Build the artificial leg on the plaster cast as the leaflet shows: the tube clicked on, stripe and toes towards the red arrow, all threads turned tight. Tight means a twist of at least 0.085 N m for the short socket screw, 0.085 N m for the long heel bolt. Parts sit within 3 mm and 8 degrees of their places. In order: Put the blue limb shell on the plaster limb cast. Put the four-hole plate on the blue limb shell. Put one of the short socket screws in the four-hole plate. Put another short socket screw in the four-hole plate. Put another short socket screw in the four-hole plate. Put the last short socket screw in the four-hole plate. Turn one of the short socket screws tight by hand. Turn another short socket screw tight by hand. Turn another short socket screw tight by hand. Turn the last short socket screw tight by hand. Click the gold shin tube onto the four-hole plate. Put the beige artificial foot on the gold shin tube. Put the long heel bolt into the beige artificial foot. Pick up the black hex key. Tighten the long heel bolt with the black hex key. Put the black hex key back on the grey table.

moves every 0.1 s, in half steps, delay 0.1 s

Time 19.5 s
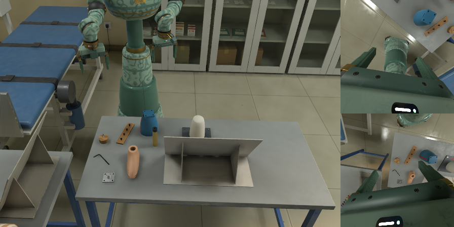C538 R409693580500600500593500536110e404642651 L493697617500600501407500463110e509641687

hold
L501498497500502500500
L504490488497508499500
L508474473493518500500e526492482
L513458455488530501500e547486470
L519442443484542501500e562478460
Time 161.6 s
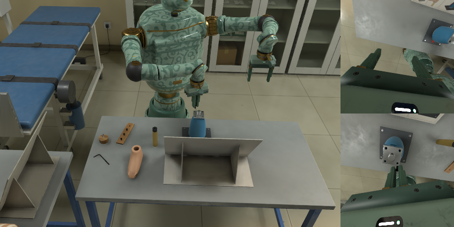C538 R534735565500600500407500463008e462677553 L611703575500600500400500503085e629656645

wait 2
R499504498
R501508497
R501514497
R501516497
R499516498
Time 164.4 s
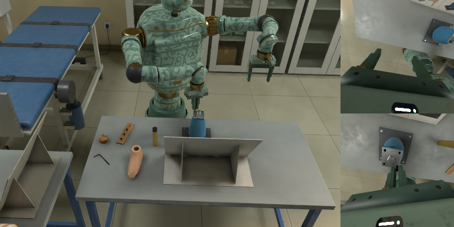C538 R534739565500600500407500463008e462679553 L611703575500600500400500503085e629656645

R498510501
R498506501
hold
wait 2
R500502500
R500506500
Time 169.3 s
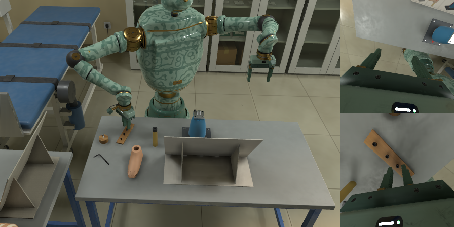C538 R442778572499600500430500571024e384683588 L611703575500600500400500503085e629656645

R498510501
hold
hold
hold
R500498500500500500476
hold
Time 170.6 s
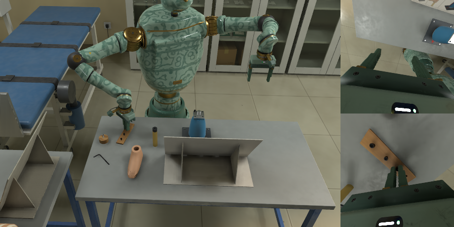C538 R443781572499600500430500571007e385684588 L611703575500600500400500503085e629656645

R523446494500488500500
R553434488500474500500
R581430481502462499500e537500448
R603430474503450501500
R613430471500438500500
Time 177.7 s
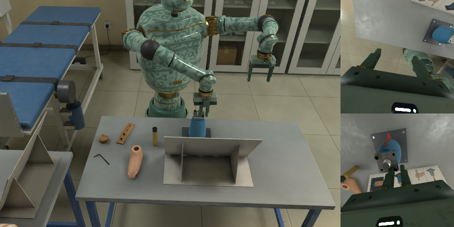C538 R544743555500600500600500506017e479654560 L611703575500600500400500503085e629656645

R498490501
R497478499
R492462503500494500500
R482452505500486500506
R456458513500470500500
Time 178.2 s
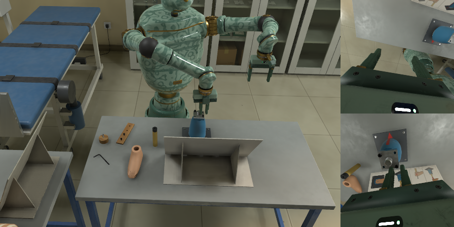C538 R542738555500600500600500509017e477651561 L611703575500600500400500503085e629656645

R427472518500454500500
R403492520500436500500
R385510520498422501500
R383522519499410503500
R386530517499402503500
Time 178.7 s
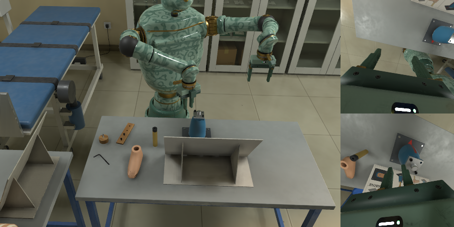C538 R520734559501600500582499558023e456648557 L611703575500600500400500503085e629656645

R395534513499398503500
R403534510499396503500
R406534508499394503500
R411536507499394503500e410542517
R414536505497398502500
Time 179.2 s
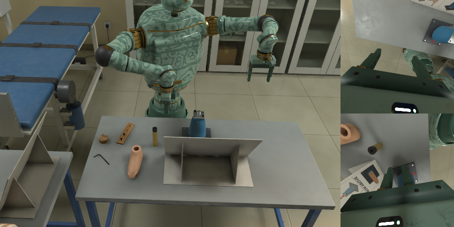C538 R495742561501600501502499600023e428660556 L611703575500600500400500503085e629656645

R415536507497398502500
R414538505499398503500
R410540503499396503500
R405546502498398501500
R400548503498400501500
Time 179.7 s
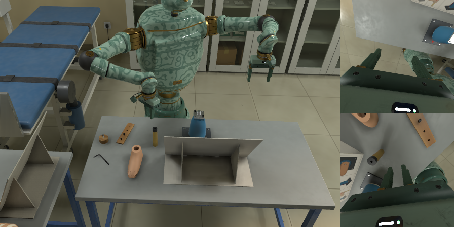C538 R473752562500600501421500562023e406671565 L611703575500600500400500503085e629656645

R395554502498406501500
R392558501498414501500
R398562499498426501500
R410558499497438502500
R438544498498458501500
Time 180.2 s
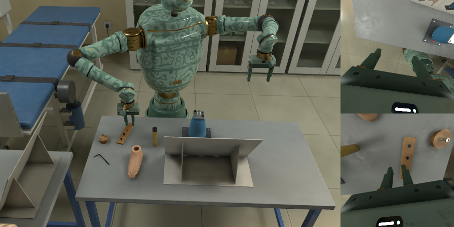C538 R446767562500600501400500491023e387678584 L611703575500600500400500503085e629656645

R466526499498476501500
R486512500498490501500
hold
hold
R500498500500500500500
hold
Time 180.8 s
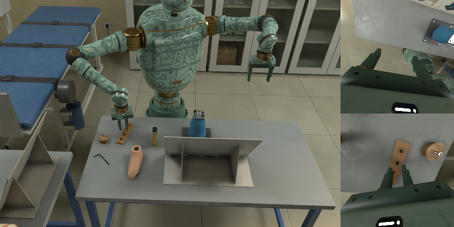C538 R440772562500600500403500475023e383679589 L611703575500600500400500503085e629656645

hold
R500510500
R499522498500498500500
R499534498
R499538498
R499532498
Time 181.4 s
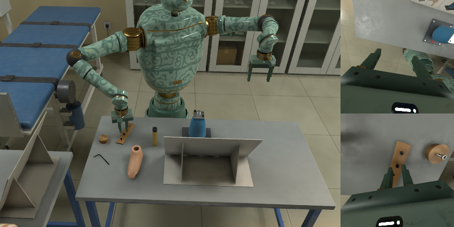C538 R440777562500600500403500474023e385680587 L611703575500600500400500503085e629656645

R499520498
R498510501
hold
hold
hold
R501498502500500500476
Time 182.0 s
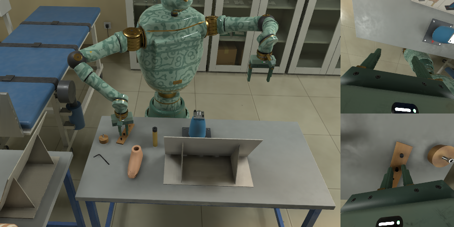C538 R439781562500600500403500474023e387681585 L611703575500600500400500503085e629656645

hold
hold
R500500500
hold
hold
R500490500
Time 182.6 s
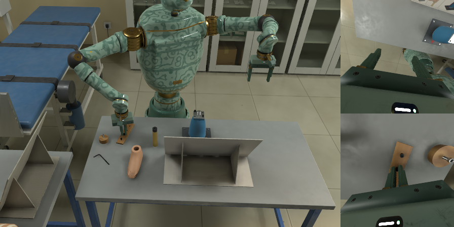C538 R440781562500600500403500474007e387681584 L611703575500600500400500503085e629656645

R501478502
R507456503500496500500
R518434502500490500500
R540416502500480500500
R563406503501470502500
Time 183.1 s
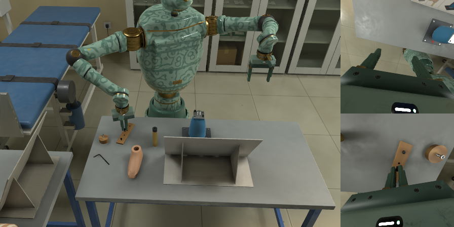C538 R442771562500600500405500469007e384679587 L611703575500600500400500503085e629656645

R583404504501460502500
R596408502503452501500
R608416502502442499500
R614422500500434500500
R617428498500430500500e596462418
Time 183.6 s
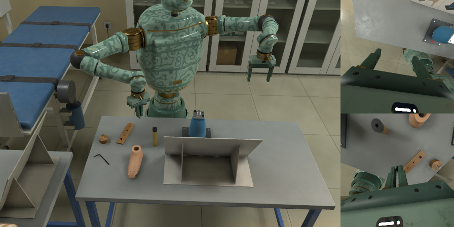C538 R465748562500600500426500433007e393676576 L611703575500600500400500503085e629656645

R618434495500426500500
R621440493500424500500
R624448493500424500500
R626456489499428498500
R628466486501434497500
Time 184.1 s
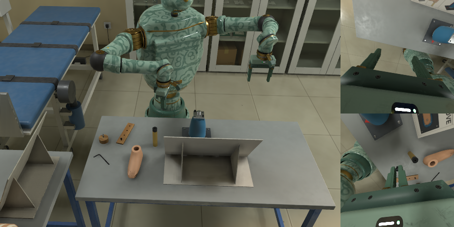C538 R496732560499600500484500401007e421667558 L611703575500600500400500503085e629656645

R629480483499444498500
R625496481499450498500
R610518481499460498500
R589536481499470498500
R556538486498480497500
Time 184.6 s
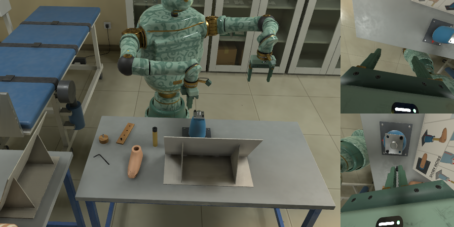C538 R528731556499600501530501404007e453669552 L611703575500600500400500503085e629656645

R525530490498488497500e521520503
R507516496
hold
hold
R499500498
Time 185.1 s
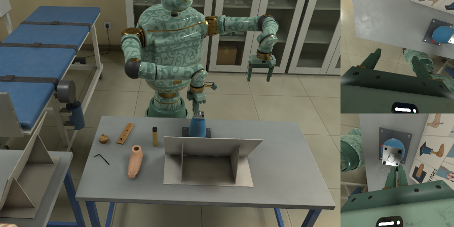C538 R533736555500600500537500407007e460673553 L611703575500600500400500503085e629656645

hold
R500504500
R501508502
R501512502
R501514502
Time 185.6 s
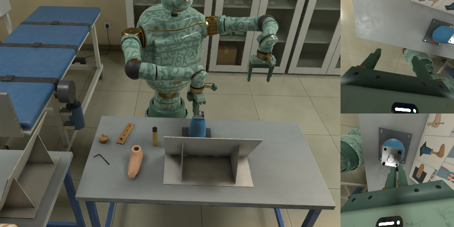C538 R533738555500600500537500407007e461674553 L611703575500600500400500503085e629656645

R499516503
R498514501
R498510501
R500506500
hold
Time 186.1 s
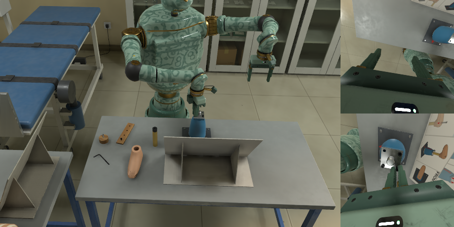C538 R533741555500600500537500407007e461677553 L611703575500600500400500503085e629656645

hold
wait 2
R498502501
R498506501
R498510501
R500508500
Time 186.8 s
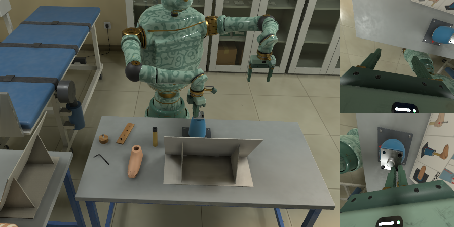C538 R534742555500600500537500407007e461677553 L611703575500600500400500503085e629656645

hold
R499510498500504500500
R499508498500530500500
R499508498500562500500
R500508500500590500500
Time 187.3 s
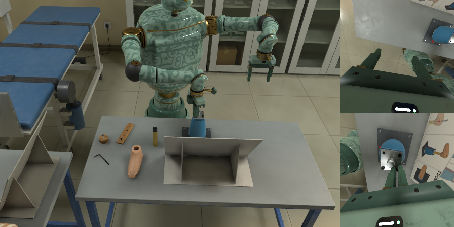C538 R534742555500600500529500404007e461677553 L611703575500600500400500503085e629656645

R500508500500608500500
R500508500502616499500e506470501
R500508500502616499500
R500506500502618499500
R501506502502618499500
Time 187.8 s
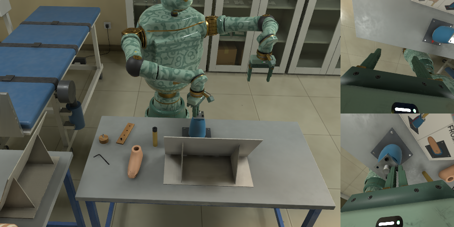C538 R533742555500600500441500419007e462670553 L611703575500600500400500503085e629656645

R501506502502618499500
R501506502502618499500e512466507
R501506502502618499500
R501504502502618499500
R501504502502616499500
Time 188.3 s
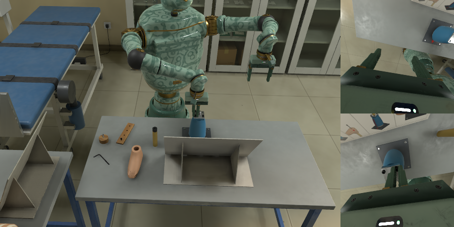C538 R533743555500600500401500511007e465662555 L611703575500600500400500503085e629656645

R501504502503616498500e520466511
R504504502503618498500
R504504502502616499500
R504502502502602499500
R503502501501582497500e505492504
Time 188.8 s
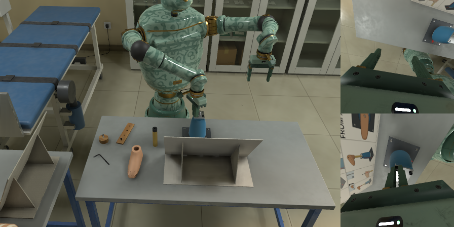C538 R533743555499600500460500592007e469653558 L611703575500600500400500503085e629656645

R503502501501548497500
hold
hold
hold
R503502501500502500510
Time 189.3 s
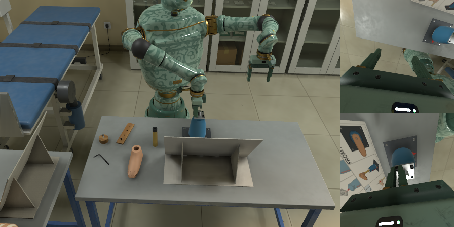C538 R533743555500600500497500600007e469651558 L611703575500600500400500503085e629656645

hold
R503502501
R501500502
R499494503
R498484501
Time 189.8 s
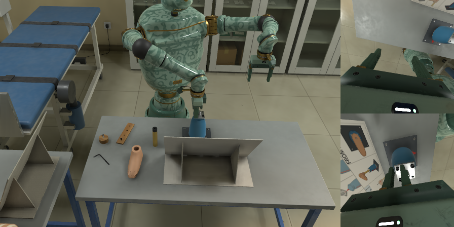C538 R533743555500600500498500600017e470652558 L611703575500600500400500503085e629656645

R492474503500496500500
R482468505500492500500
R459476511500482500506
R427494518500470500500
R401514521500454500500
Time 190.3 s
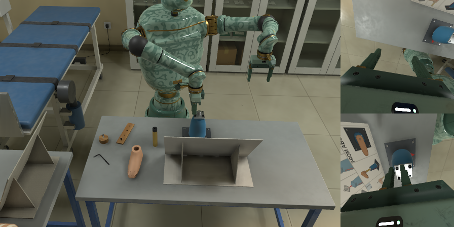C538 R529738556500600500491500600022e464648558 L611703575500600500400500503085e629656645

R385530523500440500500
R380538519498426501500
R378540516499416503500
R380542512499408503500e379560510
R382542508499402503500e375566522
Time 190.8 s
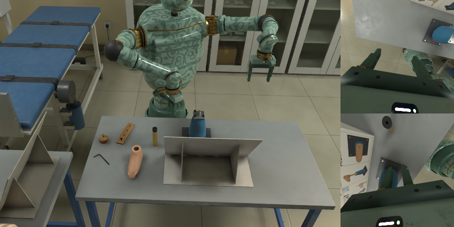C538 R501744560501600500439500579023e436654556 L611703575500600500400500503085e629656645

R386542503497398502500
R388542499497398502500e386562549
R386544495498400504500e389560561
R384546489499404503500e402548569
R384548482499410503500e411538575
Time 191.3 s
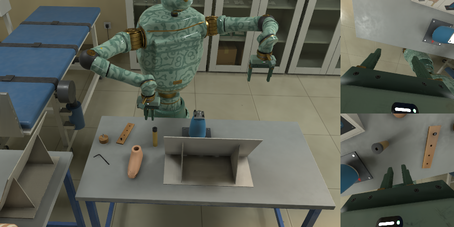C538 R472755560500600500400500501023e405671566 L611703575500600500400500503085e629656645

R383548478498420501500e422530577
R390548473498432501500e441520567
R402548473498444501500
R423542475498458501500
R453528484498474501500
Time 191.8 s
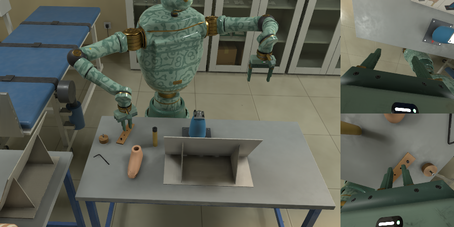C538 R443768554500600501421501438023e387678584 L611703575500600500400500503085e629656645

R477514491498488501500
R491504497498496501500
hold
hold
hold
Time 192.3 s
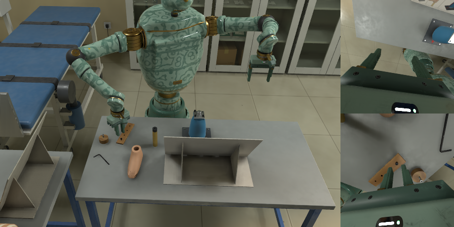C538 R437772552500600500430500429023e385678586 L611703575500600500400500503085e629656645

hold
hold
R503500501
hold
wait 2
R500510500
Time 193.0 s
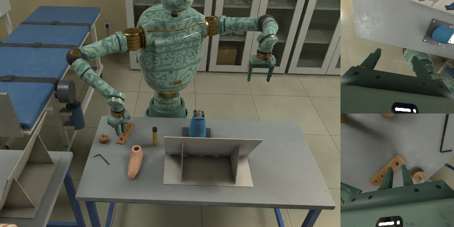C538 R437772552500600500429500429023e385678586 L611703575500600500400500503085e629656645

R500522500
R498534501
R498540501
R498532501
R500520500
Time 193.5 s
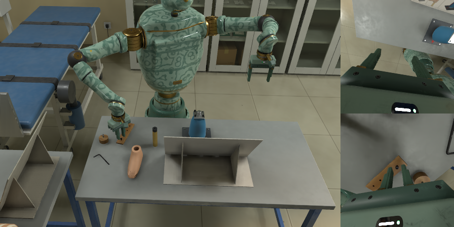C538 R437779552500600500429500429023e387680583 L611703575500600500400500503085e629656645

R500510500
hold
hold
R500498500500500500476
hold
hold
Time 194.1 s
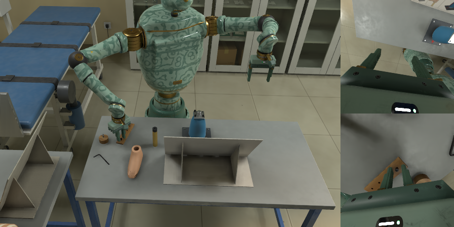C538 R437781552500600500429500429023e388681582 L611703575500600500400500503085e629656645

hold
hold
hold
R499490503
R499480503
R503456501500498500500
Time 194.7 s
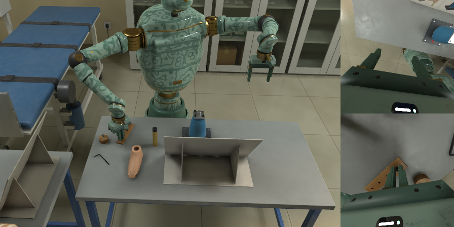C538 R437781552500600500429500429008e388680582 L611703575500600500400500503085e629656645

R508434502500494500500
R521414505502490499500
R536400507503486501500
R557398509501480502500
R574404510501476502500
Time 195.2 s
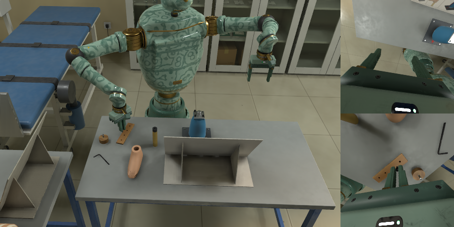C538 R441763552500600500434500425008e384677587 L611703575500600500400500503085e629656645

R592414510503472501500
R600422512502468499500
R608432513500464500500
R611440514500462500500
R616446513500460500500
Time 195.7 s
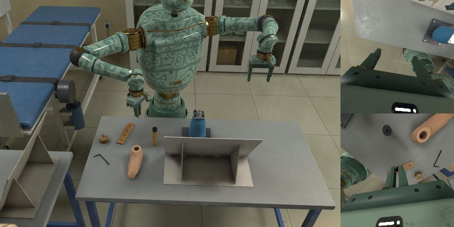C538 R464741555500600500456500410008e395672574 L611703575500600500400500503085e629656645

R618450514502458499500
R618456514502456499500
R619462516499458498500e616468453
R621466514499458498500e617474462
R623472513499460498500e621480471
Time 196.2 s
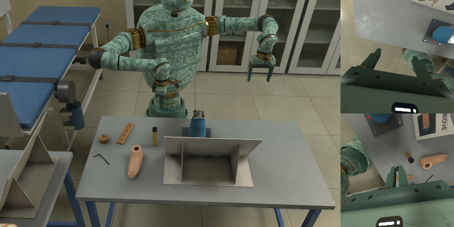C538 R494729558499600500492500400008e422663558 L611703575500600500400500503085e629656645

R623480513501464497500
R624488512501468497500
R622502512499472498500
R616516513499476498500
R596536510499480498500
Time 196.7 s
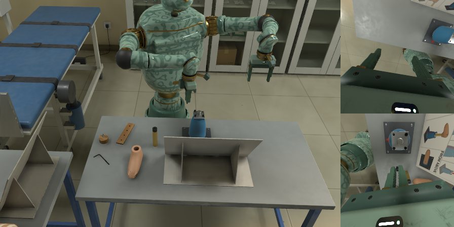C538 R526725562499600501524501403008e455661553 L611703575500600500400500503085e629656645

R574552505499484498500
R544550501498490497500
R520538501498494497500
R504522499
hold
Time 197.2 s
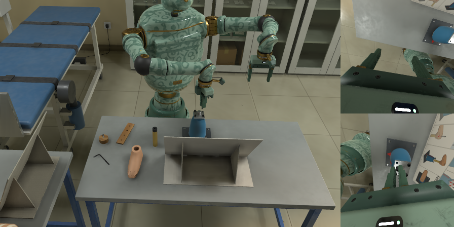C538 R543735564500600500536500407008e471671555 L611703575500600500400500503085e629656645

R499502498500500500500
hold
hold
R501502502
R501506502
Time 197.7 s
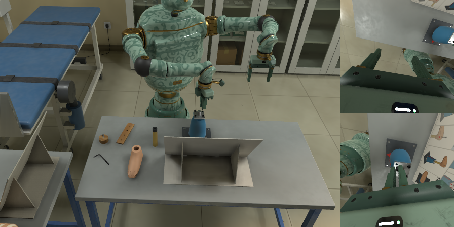C538 R543737564500600500537500407008e471672555 L611703575500600500400500503085e629656645

R501510502e504500502
R501514502
R501514502
R499514503
R499510503
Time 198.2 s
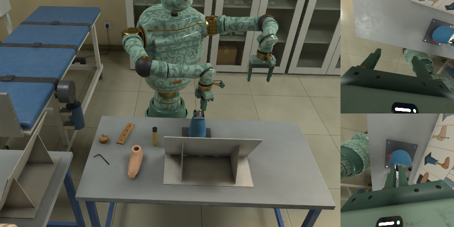C538 R544740564500600500537500407008e472673555 L611703575500600500400500503085e629656645

R498506501
R498502501
hold
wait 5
R498502501
R498506501
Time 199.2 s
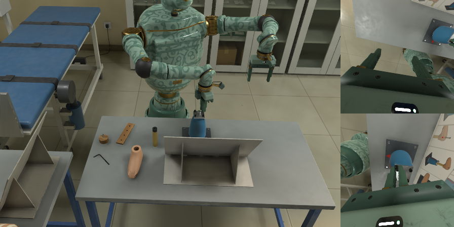C538 R544741564500600500537500407008e472674555 L611703575500600500400500503085e629656645

R498510501
R498510501
hold
R497510499501504502500
R499508498501530502500
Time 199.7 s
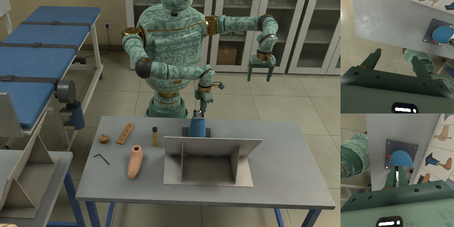C538 R544742565500600500536500407008e472674555 L611703575500600500400500503085e629656645

R499508498500560500500
R499508498500588500500
R499508498500608500500e504470502
R500508500500616500500e508466504
R498506501502616499500e508468504
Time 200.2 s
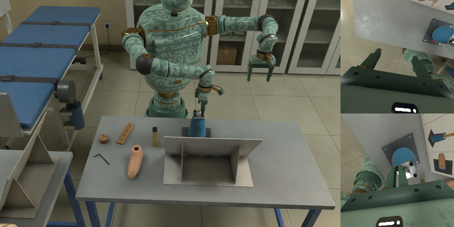C538 R544742564500600500469500405008e473670556 L611703575500600500400500503085e629656645

R498506501502616499500
R498506501502616499500
R501506502502616499500e514466510
R501506502502618499500
R501504502502618499500
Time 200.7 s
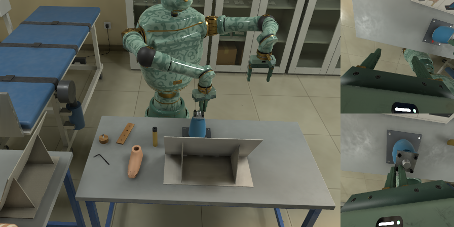C538 R543743564500600500403500478008e475661557 L611703575500600500400500503085e629656645

R501504502503616498500e517466515
R501504502503616498500
R501504502502618499500
R501502502502618499500e516478513
R501502502502614499500e507488507
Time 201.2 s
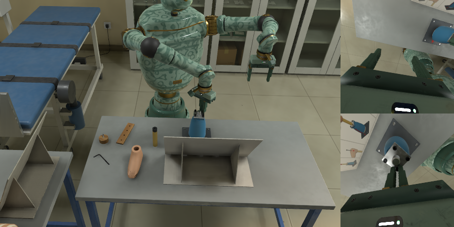C538 R543743564500600500432500573008e479652561 L611703575500600500400500503085e629656645

R501502502502600499500e501498502
R501502502502580499500
R501502502502548499500e497500499
hold
hold
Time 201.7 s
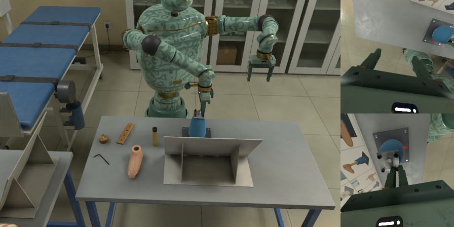C538 R543743564500600500494500600008e480650563 L611703575500600500400500503085e629656645

hold
R502502499499500498510
R502502499499500498509
R500498500500500500500
R499488503
